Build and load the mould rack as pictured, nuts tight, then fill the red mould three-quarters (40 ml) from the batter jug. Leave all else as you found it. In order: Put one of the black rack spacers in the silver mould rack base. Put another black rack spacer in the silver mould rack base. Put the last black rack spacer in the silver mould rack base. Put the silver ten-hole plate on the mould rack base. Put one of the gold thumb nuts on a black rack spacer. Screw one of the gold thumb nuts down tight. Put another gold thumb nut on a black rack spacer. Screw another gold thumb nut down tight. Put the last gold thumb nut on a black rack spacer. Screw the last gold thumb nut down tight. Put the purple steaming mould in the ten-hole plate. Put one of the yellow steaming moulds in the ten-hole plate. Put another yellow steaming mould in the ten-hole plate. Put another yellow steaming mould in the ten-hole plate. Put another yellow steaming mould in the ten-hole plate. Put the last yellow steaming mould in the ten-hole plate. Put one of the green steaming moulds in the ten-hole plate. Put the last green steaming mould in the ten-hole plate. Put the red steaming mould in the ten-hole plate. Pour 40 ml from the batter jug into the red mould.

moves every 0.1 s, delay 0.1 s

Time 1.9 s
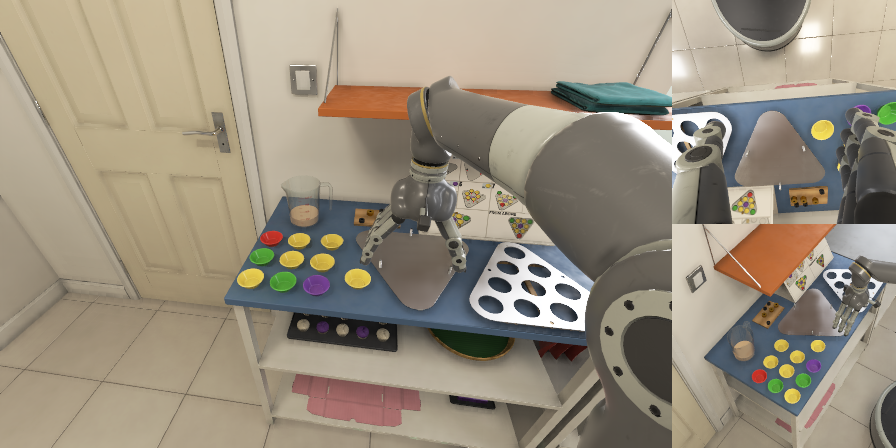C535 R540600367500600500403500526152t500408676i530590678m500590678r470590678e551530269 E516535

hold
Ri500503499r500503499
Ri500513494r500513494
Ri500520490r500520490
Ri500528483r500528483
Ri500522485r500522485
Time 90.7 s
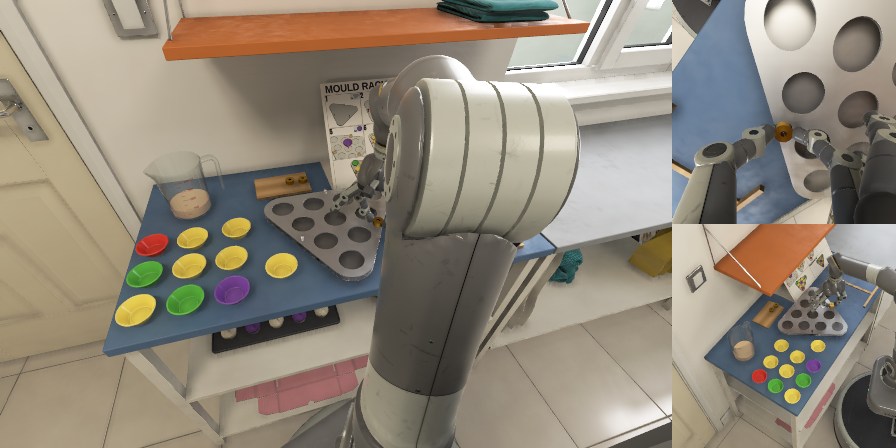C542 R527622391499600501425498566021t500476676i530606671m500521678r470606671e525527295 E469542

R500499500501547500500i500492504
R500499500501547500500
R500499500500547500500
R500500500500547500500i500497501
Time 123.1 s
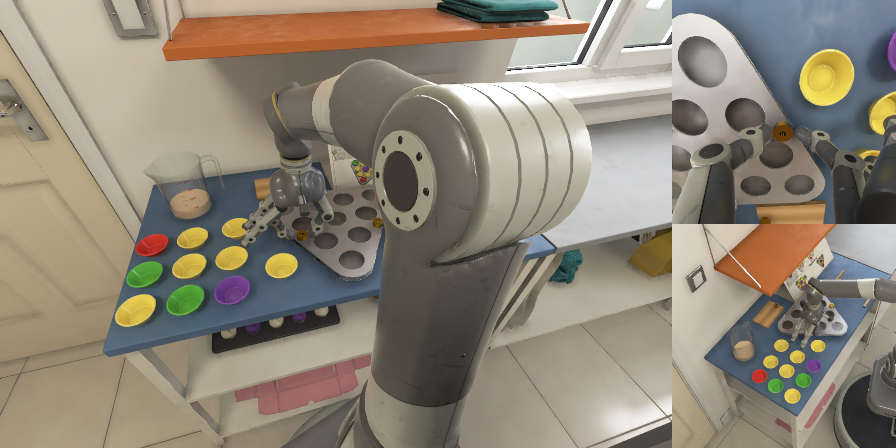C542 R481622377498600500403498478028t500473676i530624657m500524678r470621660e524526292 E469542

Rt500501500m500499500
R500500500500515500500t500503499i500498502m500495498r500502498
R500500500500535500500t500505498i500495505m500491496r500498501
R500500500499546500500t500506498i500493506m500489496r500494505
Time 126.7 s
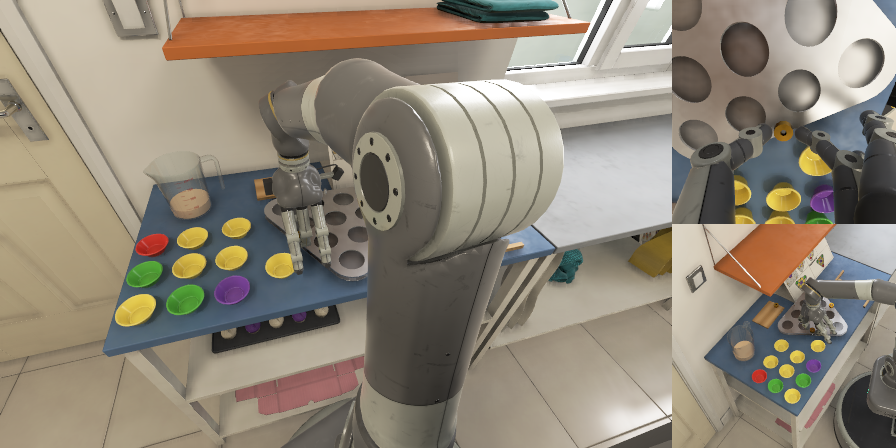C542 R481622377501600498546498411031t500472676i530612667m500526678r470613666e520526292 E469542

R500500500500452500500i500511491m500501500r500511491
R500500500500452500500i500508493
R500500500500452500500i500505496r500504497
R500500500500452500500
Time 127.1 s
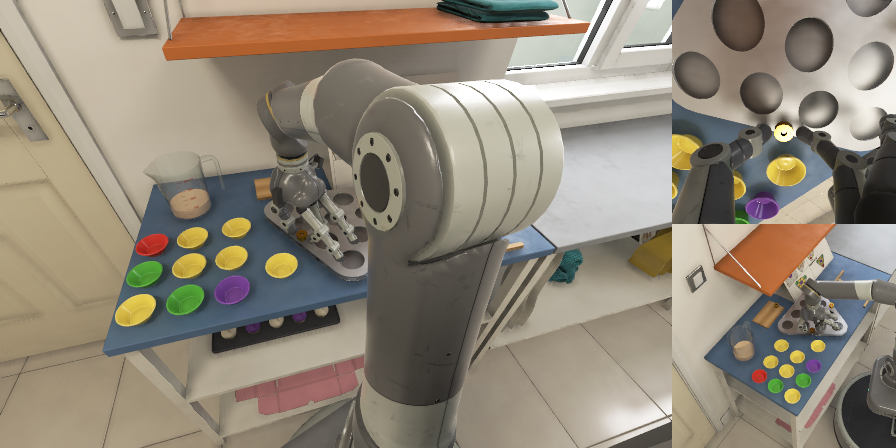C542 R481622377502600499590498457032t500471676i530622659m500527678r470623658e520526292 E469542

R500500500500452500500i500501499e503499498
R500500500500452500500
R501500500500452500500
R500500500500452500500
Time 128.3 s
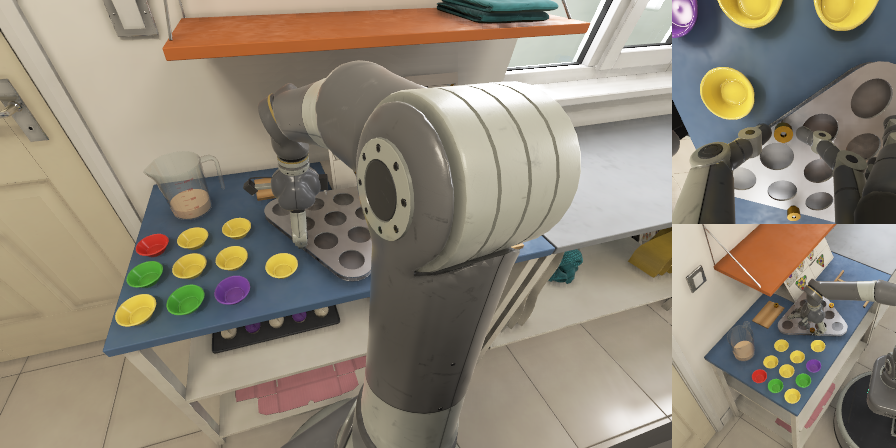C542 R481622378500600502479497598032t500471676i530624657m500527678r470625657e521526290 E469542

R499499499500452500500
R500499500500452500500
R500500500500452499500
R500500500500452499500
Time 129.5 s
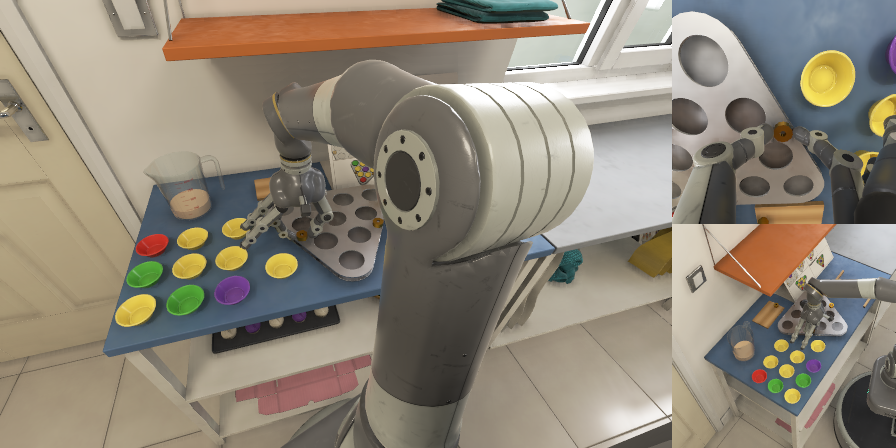C542 R481622377498600500401498483025t500474676i530624657m500522678r470624658e524526292 E469542

R500500500499542500500t500507497i500493506m500490496r500493506
R500500500500548500500t500508498i500492506m500490497r500492506
R500500500500548500500t500508498i500492506r500492506
R500500500500548500500i500492506r500492506
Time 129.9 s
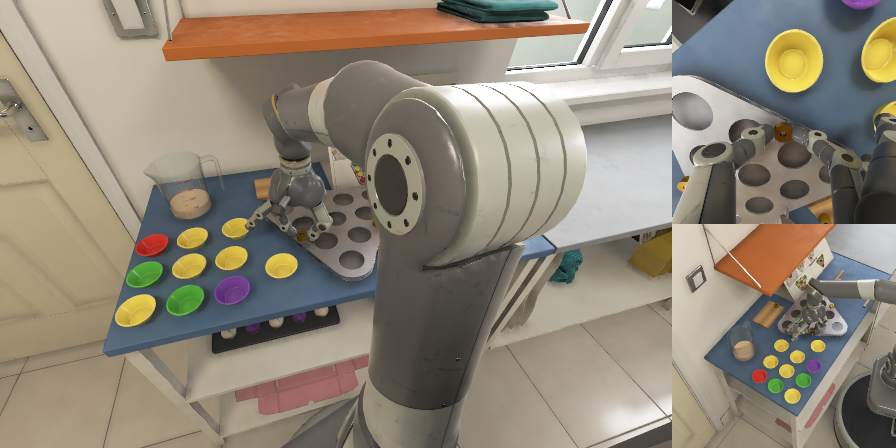C542 R481622377498600501409498541022t500475675i530616664m500520677r470616664e522526291 E469542

R500500500500548500500i500492505m500490497r500492505
R500499500500548500500i500492505r500492505
R500500500500548500500i500492505r500492505
R500500500500548500500i500492505r500492505
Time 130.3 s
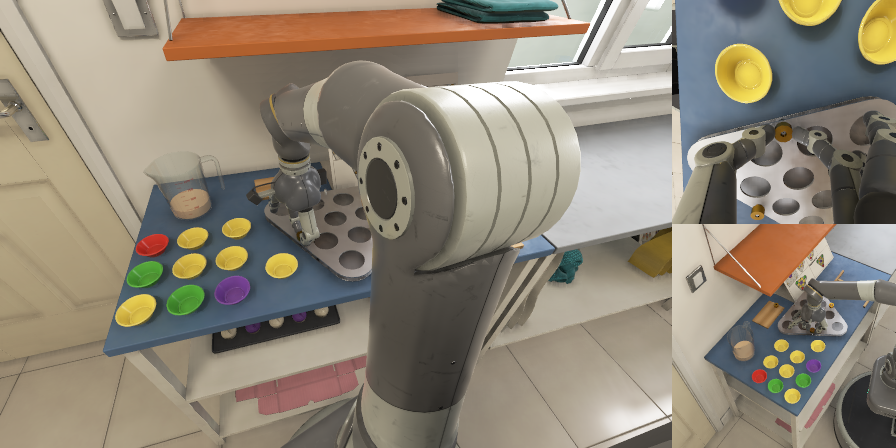C542 R481622378500600502469498595021t500476676i530606671m500521677r470605671e521526290 E469542

R500500500500548500500i500492504r500493504
R500500500500548500500i500493503r500496502
R500500500500548500500
R500500500500548500500i500496502r500499500
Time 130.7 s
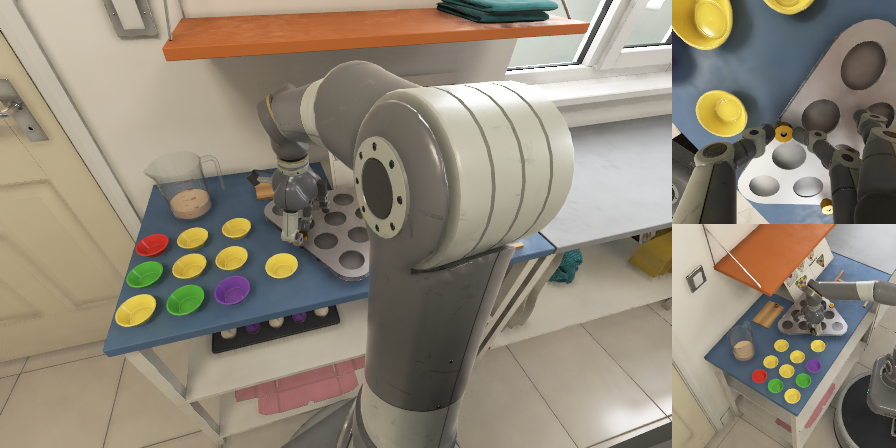C542 R481622378501600502533498594021t500476676i530597675m500521678r470599675e520526290 E469542

R500500499501548500500e502501501
R500500499501548500500r500498501
R500500499500548501500t500506498r500497501
R500500500500548501500
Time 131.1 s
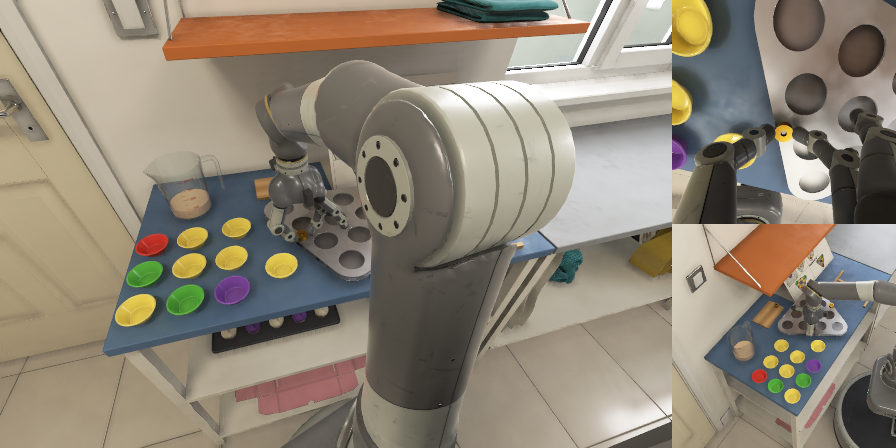C542 R481622378502600501588498547021t500476676i530594676m500521678r470598675e521526291 E469542

R500500499500549500500
R500500499500548500500
R500500499500548500500
R500499499500548500500
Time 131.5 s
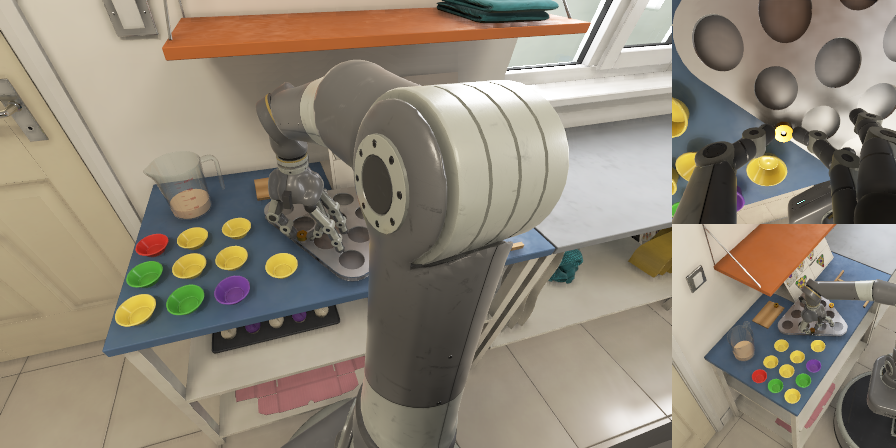C542 R481622377502600500594498466021t500476676i530594677m500521678r470595676e520526291 E469542

R500499499500548500500
R499500499500548500500
R499500500500548500500
R499499500500544500500t500505499m500493498
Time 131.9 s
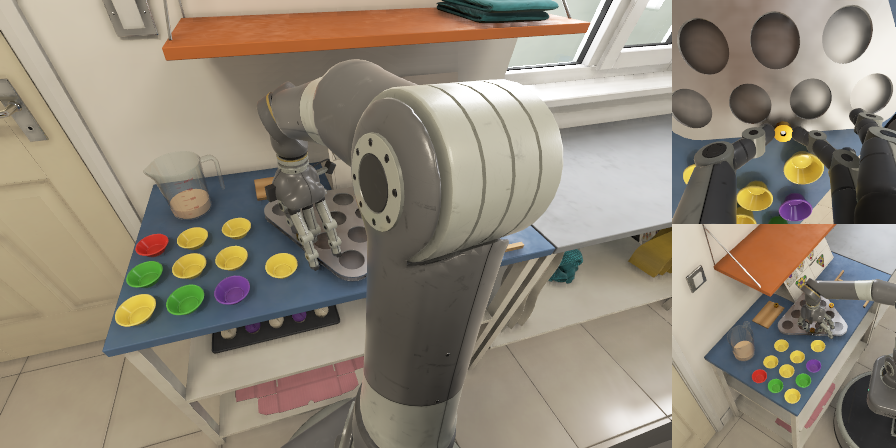C542 R481622377501600498554498416021t500476676i530594677m500520678r470595676e520526292 E469542

R499499499500525500500t500501500m500498500
Rt500499500m500501500
R500499500500501500500t500498500m500502500
R500499500t500497500m500504500
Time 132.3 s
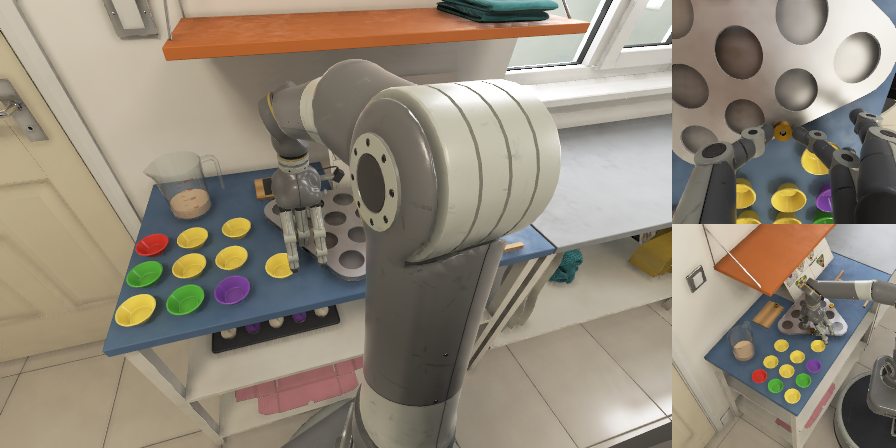C542 R481622377501600498525498403025t500474676i530594677m500522678r470595676e520526292 E469542

Rt500497500
hold
R500500500500497500500i500513494m500502500r500512494
R500500500500481500500i500517491m500502500r500517491
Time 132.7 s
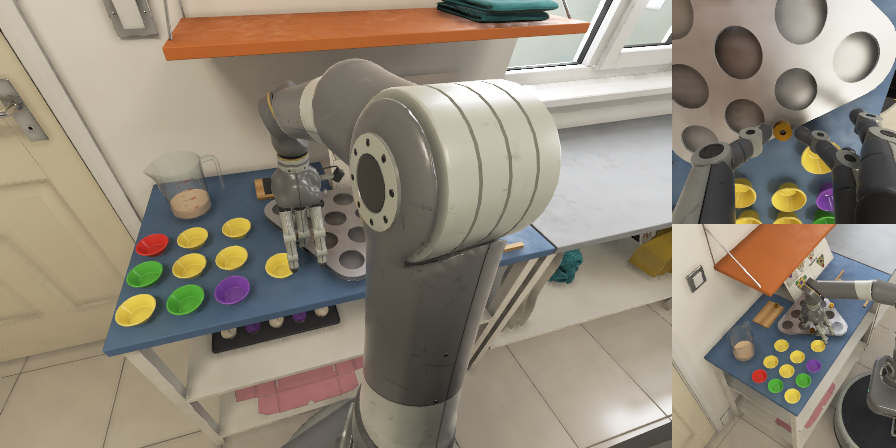C542 R481622377501600498525498403030t500471676i530595676m500525678r470595676e520526292 E469542

R500500500500462500500i500521487r500517490
R501500501500454500500i500518487r500516489e504500501
R501500501500452500500i500513490m500501500r500513490
R501500500500452500500i500508493r500510492
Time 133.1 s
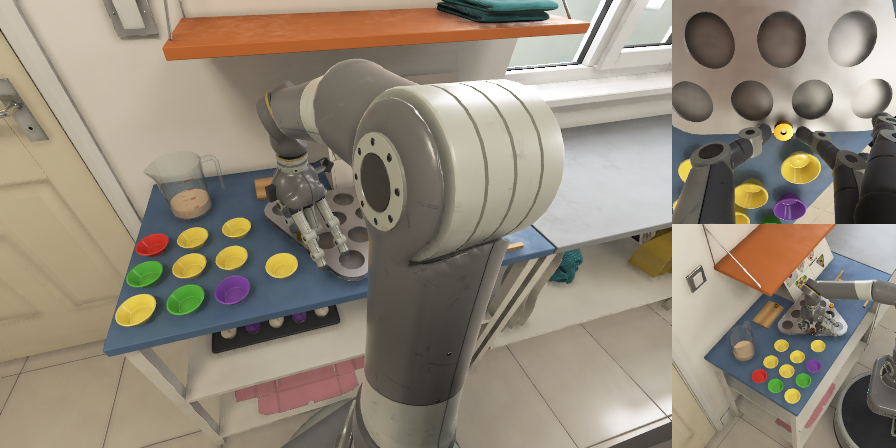C542 R482622377502600499579498439032t500471676i530620661m500526678r470619662e521526292 E469542

R499500499500452500500i500504496r500506495
R500500500500452500500
R500500501500452500500
R500500500500452500500
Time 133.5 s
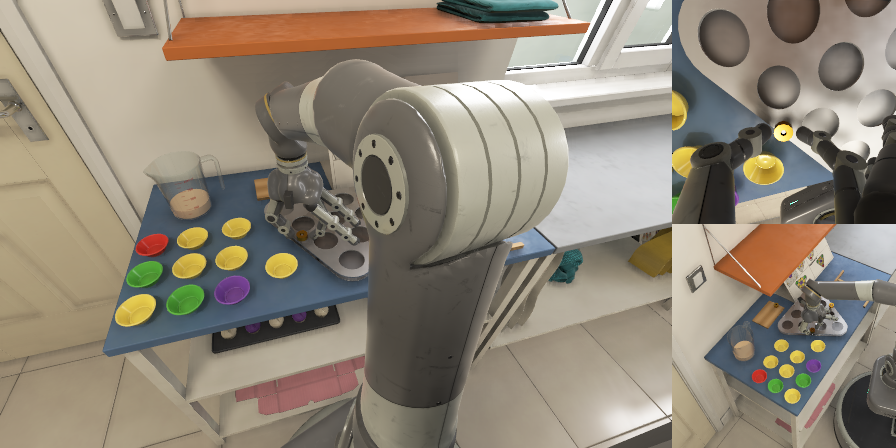C542 R481622378502600501600498509033t500471676i530624657m500527678r470625657e520526291 E469542

R500500500500452500500i500501500
R500500500499452500500
R500500500499453500500
R500500500500453500500
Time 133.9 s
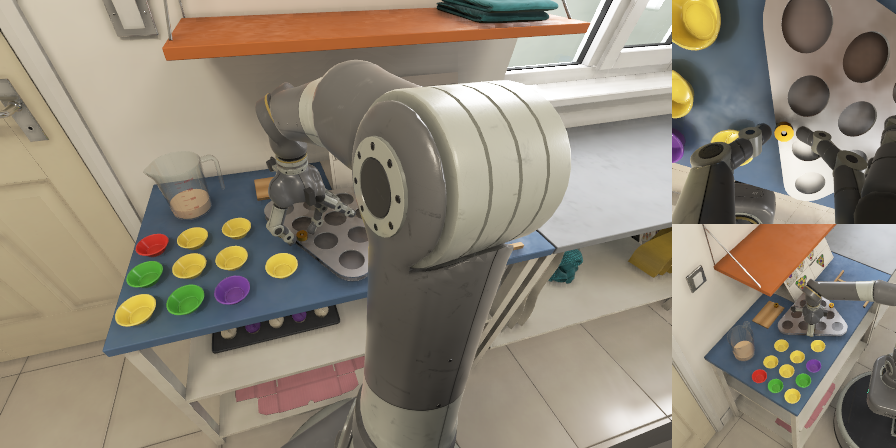C542 R481622378501600501567498574033t500471676i530625657m500527678r470625657e520526290 E469542

R500500500500452500500e503500498
R500500500500452500500
R501500500500452500500
R499499499500452500500
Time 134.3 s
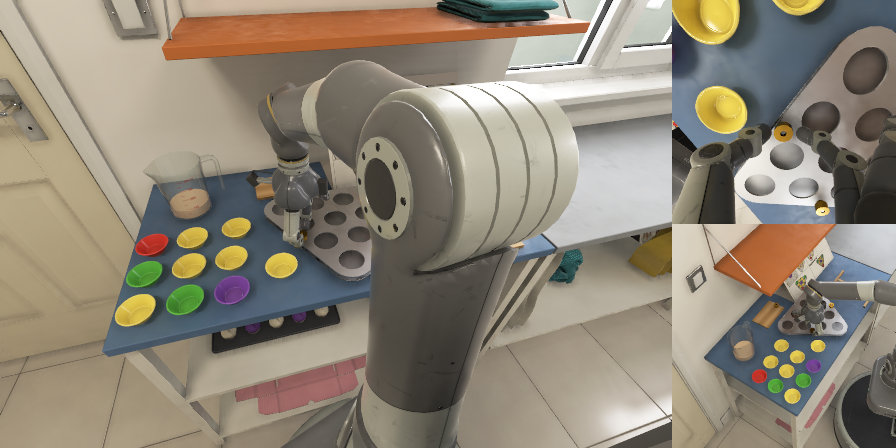C542 R481622377500600502500498600033t500471676i530625657m500527678r470625657e521526290 E469542

R500499500500452500500
R500500501500452500500
R500500500500452500500e505500503
R500500500500452500500
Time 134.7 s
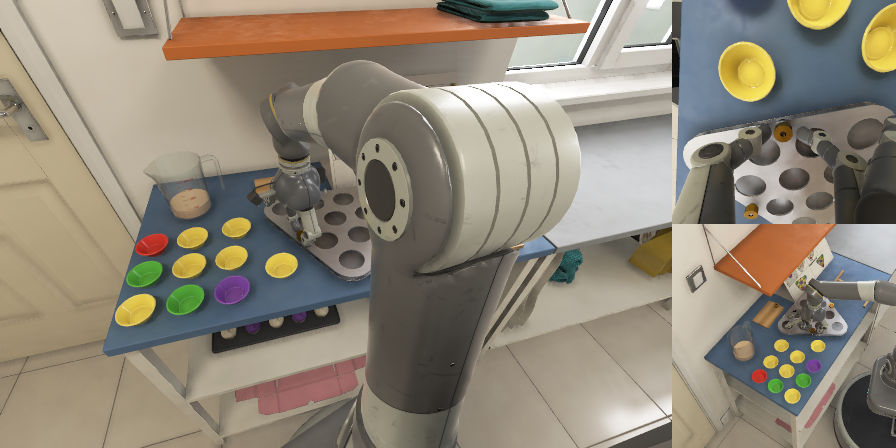C542 R481622377498600502432498573033t500471676i530625657m500527678r470625657e522526290 E469542

R501500500500453500500
R499500500500452500500
R500500500500452499500
R501500500500453499500t500503500m500498500
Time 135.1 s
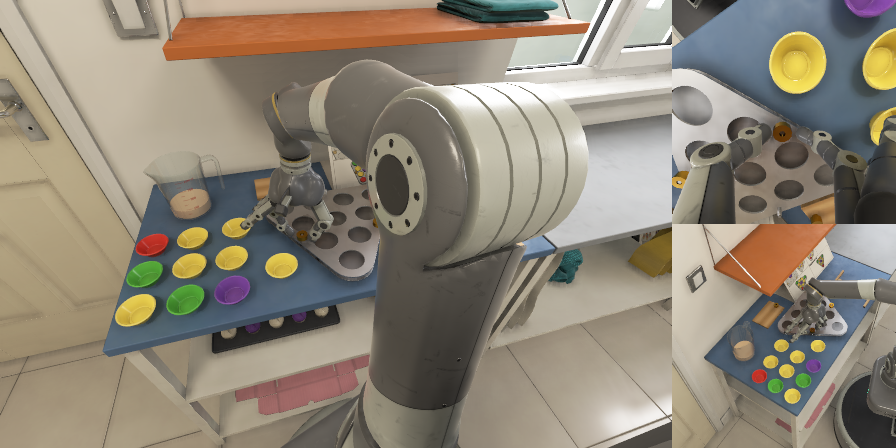C542 R481622378498600500400498508033t500471676i530625657m500527678r470625657e523526291 E469542

R500500499500467500500t500506500m500495500
R500501499500487500500
Rt500505500m500495500
Rt500503499i500499501m500497499r500499501
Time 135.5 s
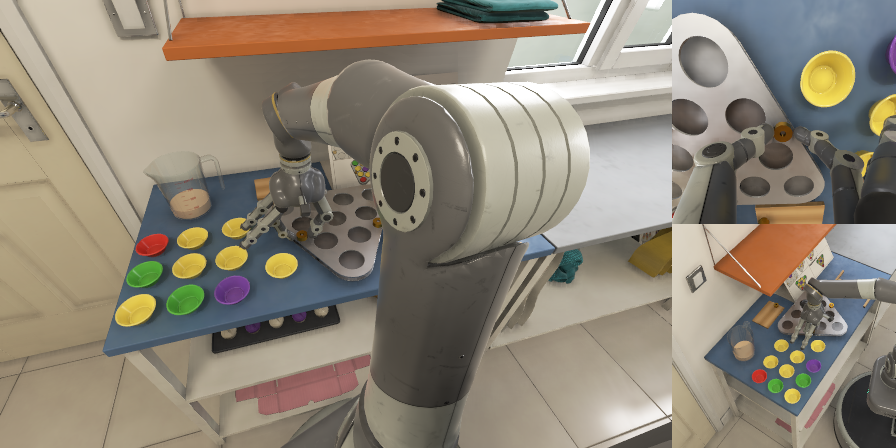C542 R481622377498600500402498478025t500474676i530625657m500523678r470625657e523526292 E469542

R499500500500515500500t500505498i500496503m500494498r500496503
R499500500500535500500t500508497i500492507m500491496r500493506
R500500500500546500500r500493506
R500500500500549501500t500509497i500492506m500490497r500492506
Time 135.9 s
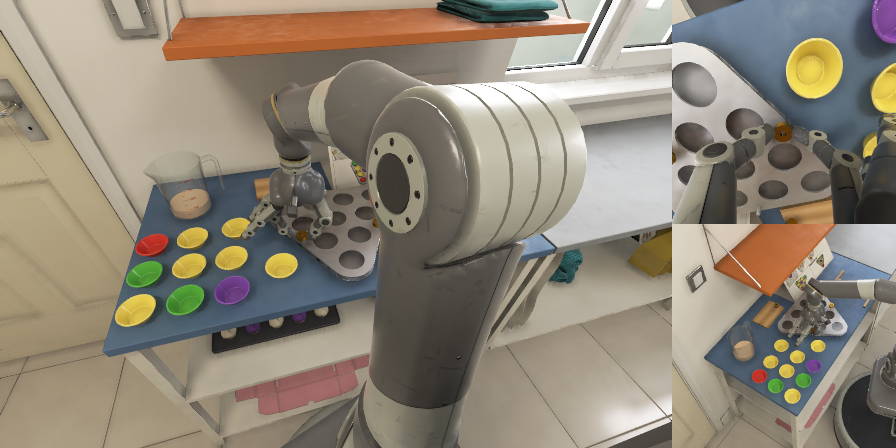C542 R481622377499600501403498522022t500476676i530619662m500521677r470619662e522526291 E469542

R500500500500549501500i500492506r500492506
R500499500500548500500i500492506r500492506
R499500500500548500500i500492505r500492505
R499500500500548500500r500492505
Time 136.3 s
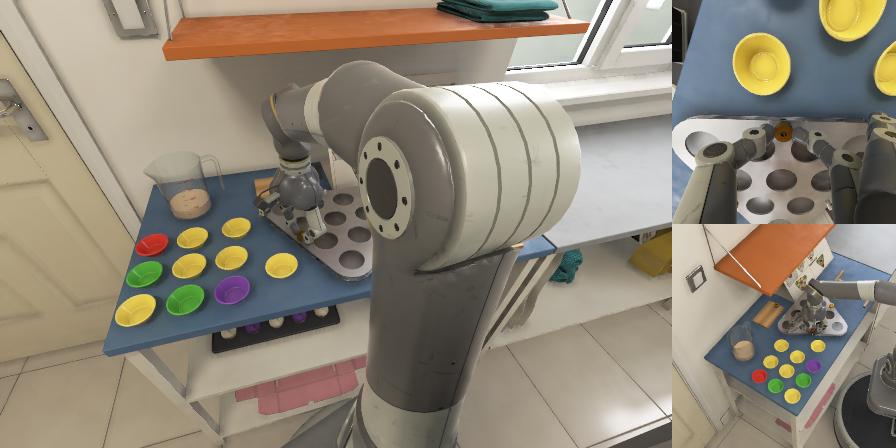C542 R481622377499600501436498577021t500476676i530611668m500521678r470611668e521526290 E469542

R500499500500548500500
R500500500500547500500i500495503r500494503
R500500500500548500500i500494503e502500501
R500500500500548500500i500494503m500489496r500495502
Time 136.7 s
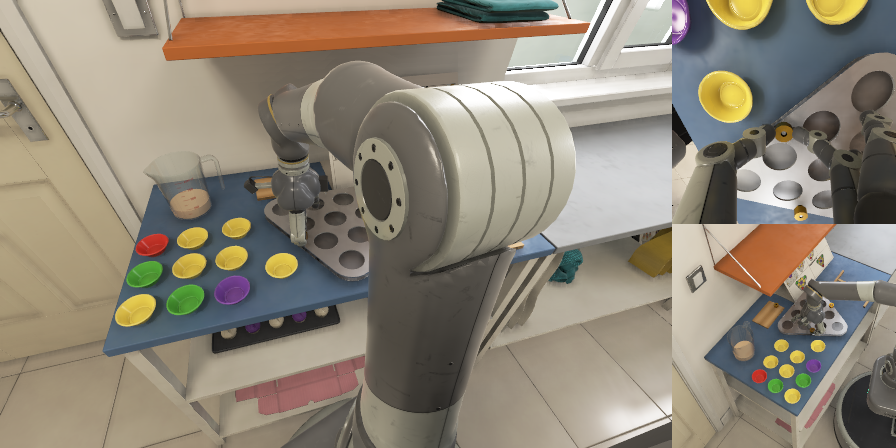C542 R481622378501600502514498599021t500477676i530603673m500521678r470602673e521526290 E469542

R500500500500548500500r500495502
R500499500500548500500i500496502r500495502
R500499499500548500500
R500500499501548500500
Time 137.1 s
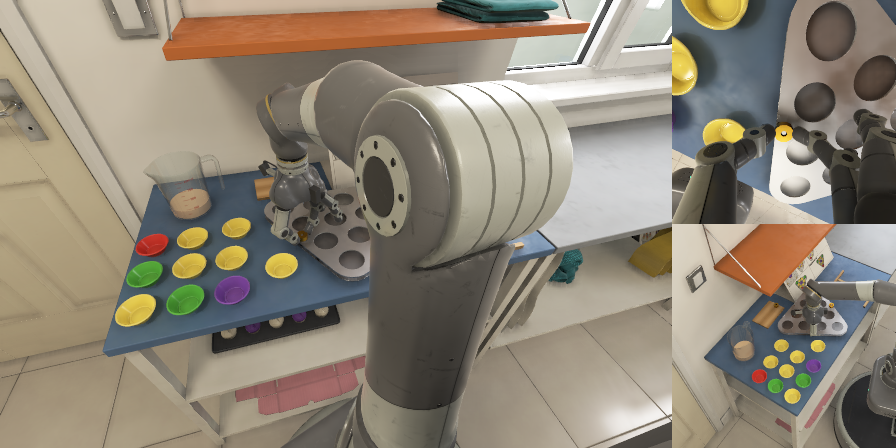C542 R481622377502600501577498564021t500477676i530597675m500521678r470596675e520526291 E469542

R500500499501548500500
R500499499500548500500
R500499499500548501500
R500500499500548501500
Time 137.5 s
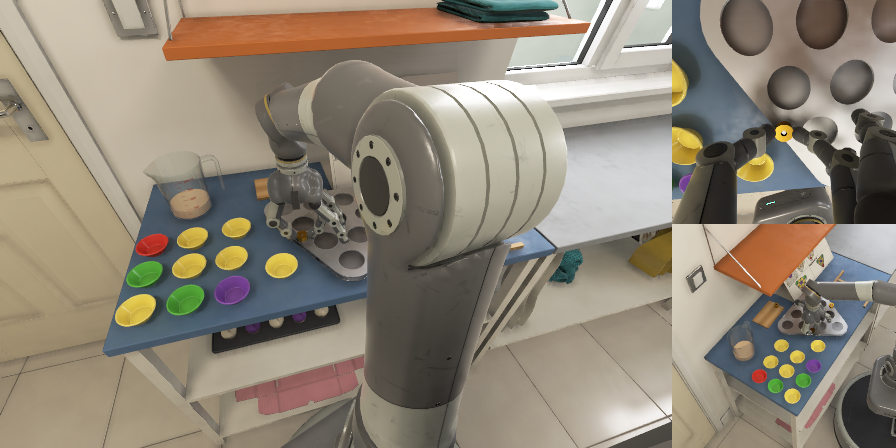C542 R481622377502600500600498495021t500477676i530597676m500521678r470596676e520526291 E469542

R500499499500548500500e503501504
R500499499500548500500
R500499499500548500500
R499499499500548500500
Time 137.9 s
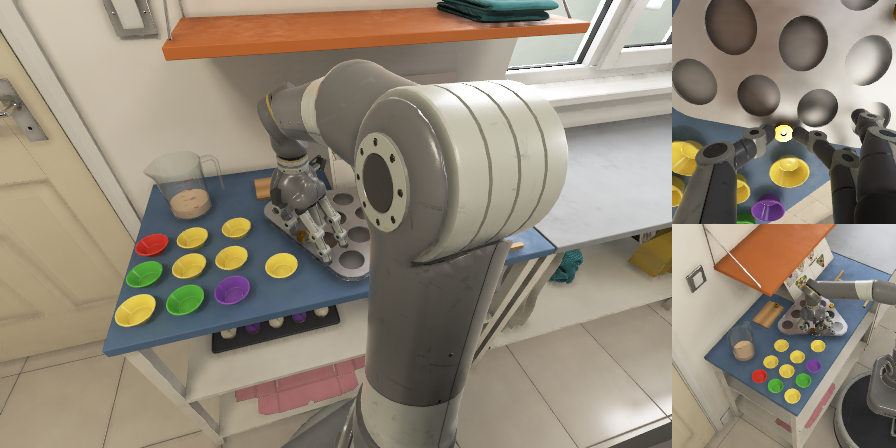C542 R481622377502600499577498436021t500476676i530597676m500521677r470596676e521526292 E469542

R500500499500548500500
R499499499500537500500t500504499m500495498
R499498499500517500500t500501500m500500501
Rt500499500m500502500
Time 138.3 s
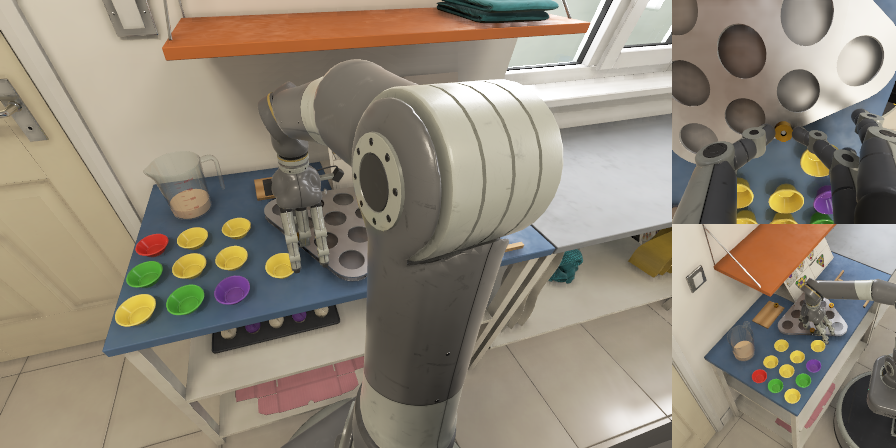C542 R481622377501600498526498403022t500476676i530597676m500521677r470596676e520526292 E469542

Rt500497500m500503500
Rt500496499m500504499
Rm500503500
Ri500502499r500502499
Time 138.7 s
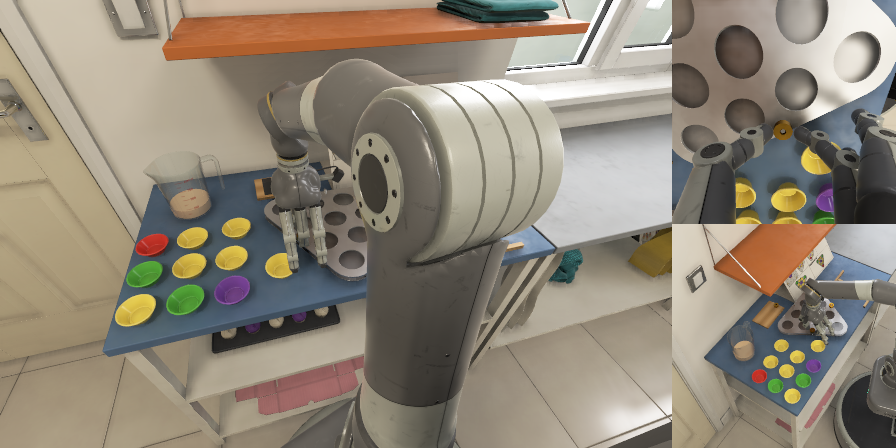C542 R481622377501600498526498403030t500472676i530597676m500525677r470596676e520526292 E469542

R501500500500489500500t500499500i500515492m500501500r500514492
R501500500500470500500i500520488m500501500r500517491
R500500500500456500500i500519487r500516490
R500500500500452500500i500513490m500501500r500514490
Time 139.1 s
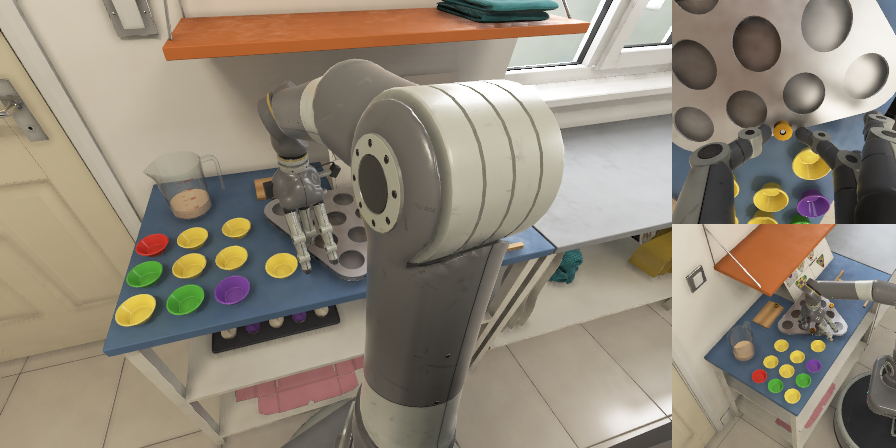C542 R481622377501600499561498421032t500471676i530614666m500526678r470611667e520526291 E469542

R500500500500452500500i500509492r500512490
R500500501500452500500i500506495r500509493
R500500501500452500500i500504497r500505496
R500500500500452500500r500503498e504500501
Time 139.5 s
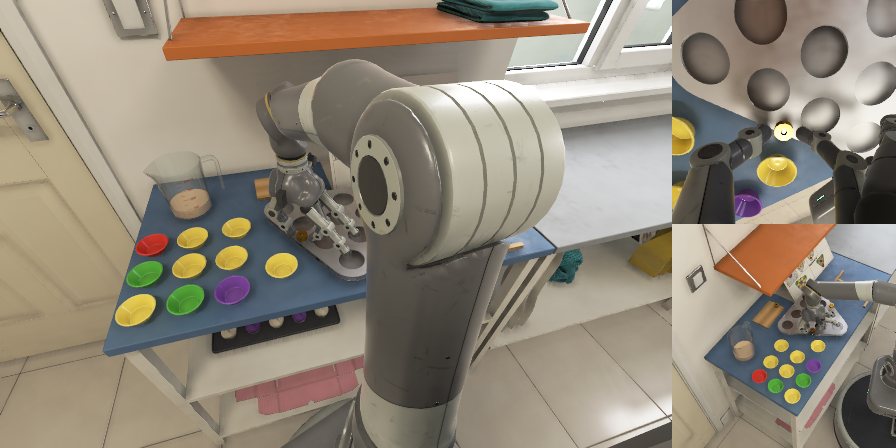C542 R481622377502600500597498474032t500471676i530623658m500526678r470622658e520526291 E469542

R500500500500452500500
R501500500500452500500i500501499
R499500499500452500500
R500500500500453500500
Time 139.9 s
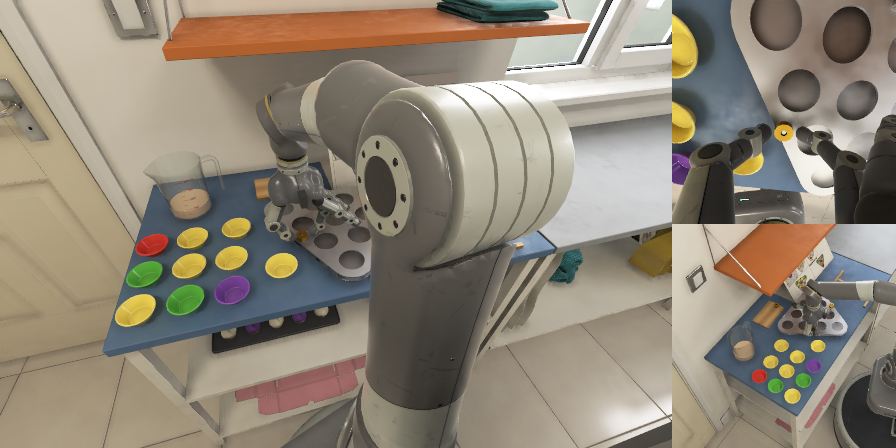C542 R481622377502600501589498546032t500471676i530623658m500527678r470625657e521526291 E469542

R500500501500453500500
R500500500500452500500
R500499500500452500500
R500499500500452500500
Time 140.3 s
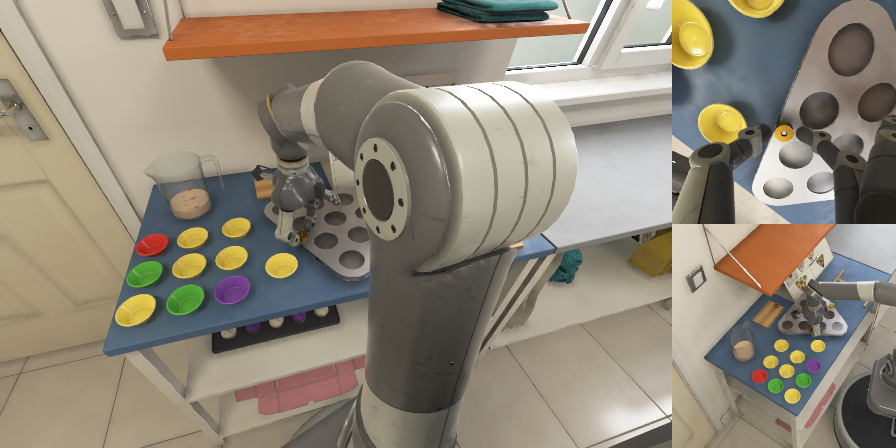C542 R481622378500600502526498597032t500471676i530623658m500527678r470625657e520526290 E469542

R500500500500453499500
R500500500500452499500
R500500500500452500500
R500500500500452500500e504500502
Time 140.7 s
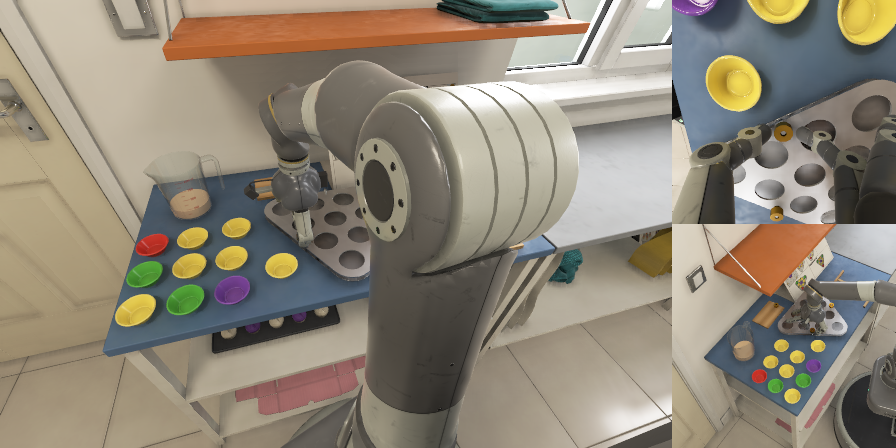C542 R481622378499600502454498589032t500471676i530623658m500527678r470625657e521526289 E469542

R500500499500453500500
R500500500500453500500
R499500499500452500500
R500500500500452499500
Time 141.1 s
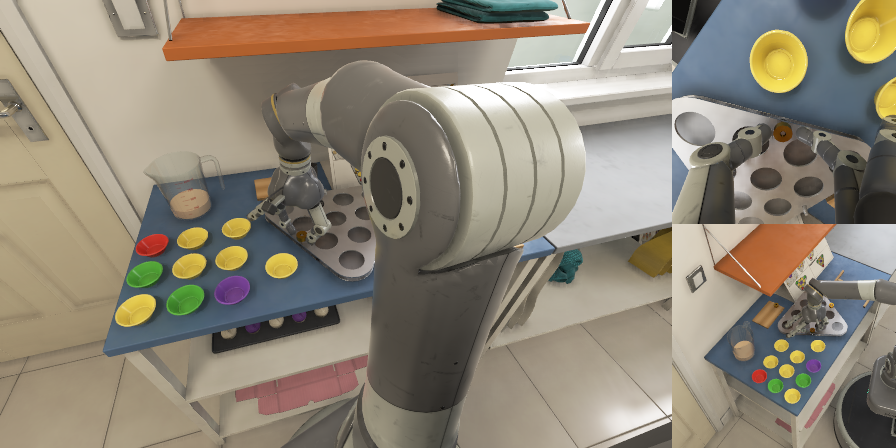C542 R481622377498600501410497543032t500471676i530623658m500527678r470625657e522526290 E469542

R501500500500452499500e507501506
R500500500500460500500t500504500i500501499m500496500
R501500500500479500500
R500501500t500505500
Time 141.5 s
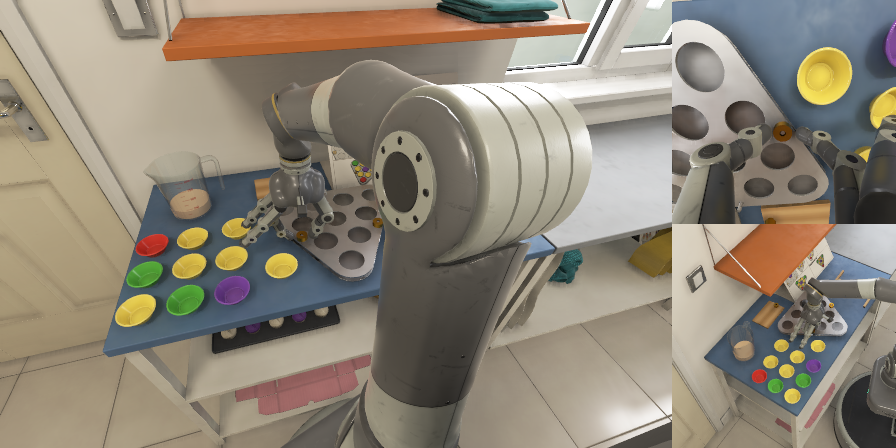C542 R481622377498600500402498479028t500473676i530623659m500524678r470625657e524526292 E469542

Rt500499500i500502498m500496500
R500500500500509500500t500502499i500501499m500498499r500499501
R499500500500527500500t500504498i500499501m500494498r500494505
R500500500500542500500t500508498i500494505m500491497r500493506
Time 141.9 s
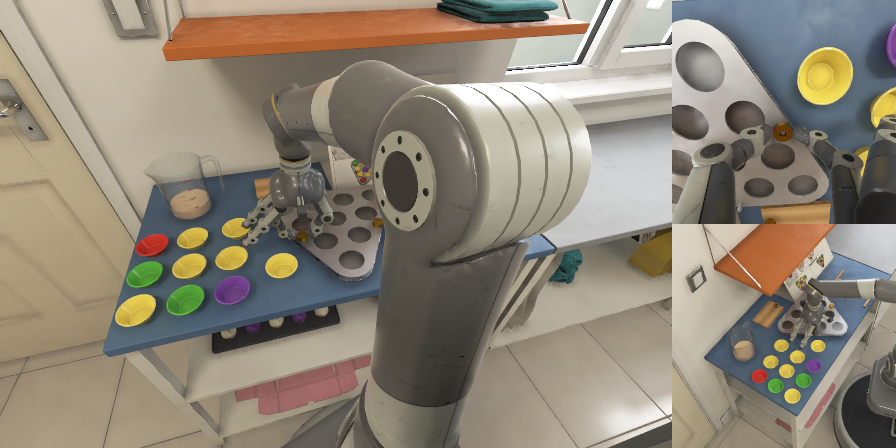C542 R481622377498600500400498498024t500474675i530622660m500521677r470623658e523526292 E469542

R500500500500548501500t500507498i500491507r500492506
R500500500500548501500t500507498i500491507m500491497r500492506
R500499500500548500500i500492506r500492506
R500499500500548500500i500492505r500492505
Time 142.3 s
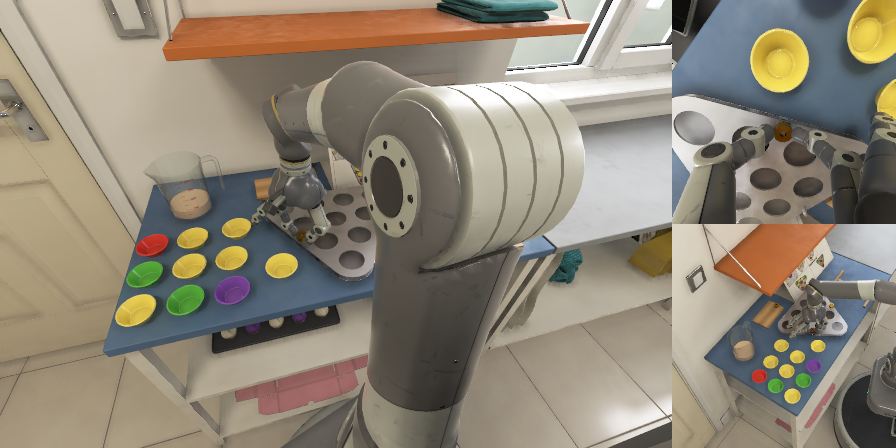C542 R481622377498600501419498558022t500475675i530613666m500520677r470615665e522526290 E469542

R500500500500548500500i500495503r500492505
R500500500500548500500i500496502r500492505
R500499499500548500500i500495503r500492505
R500499499500548501500i500494503r500492505
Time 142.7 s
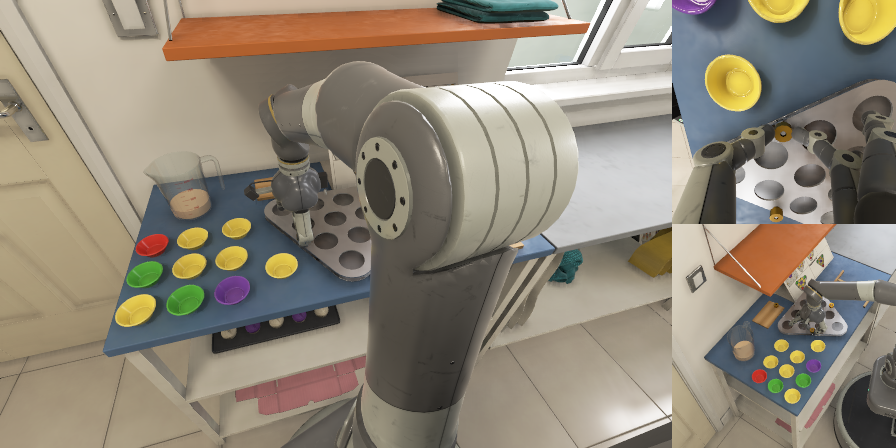C542 R481622378500600502480498598022t500476675i530606671m500521677r470605671e521526290 E469542

R500500500500548501500
R500500499500548500500i500496502m500490497r500496502
R500500499500548500500i500495502
R500499499500548500500
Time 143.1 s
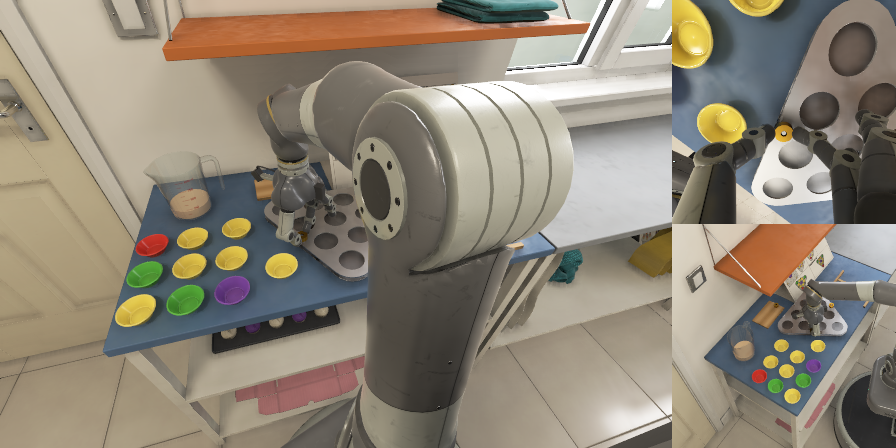C542 R481622377501600502551498586022t500476675i530600674m500521677r470598675e520526290 E469542

R500500499500548500500t500505499i500496502r500498500e503501503
R500500499500548500500
R500499499500548500500i500498501r500498501
R500500499500548500500t500506498m500489496
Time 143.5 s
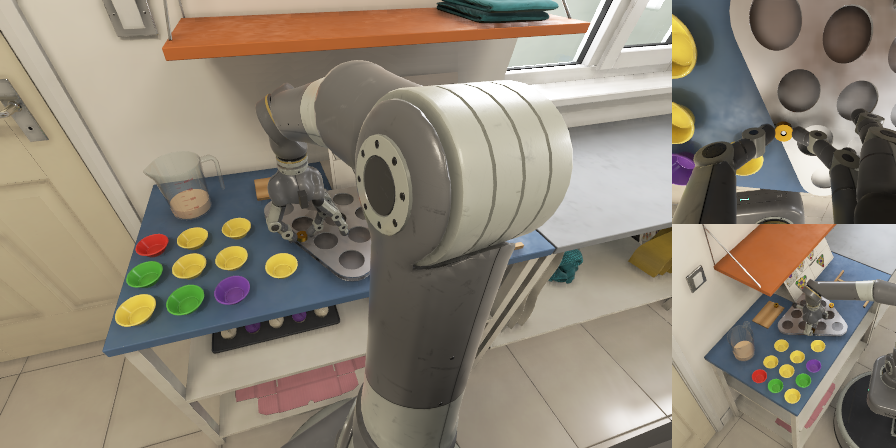C542 R481622377502600501598498520022t500476675i530596676m500521677r470595676e521526291 E469542

R500500499500548500500
R499500499500548500500
R499500498500548500500
R499500498500548500500
